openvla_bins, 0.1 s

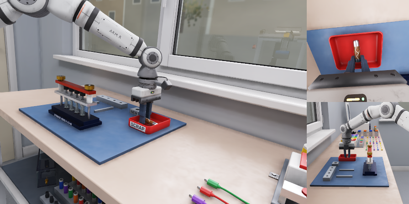R -32 63 736, -9 96 26, -62 15 -77, 16. Base. Camera 284, 10 -96 -26

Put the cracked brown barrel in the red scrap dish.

128 128 128 128 128 128 70 128 128 128
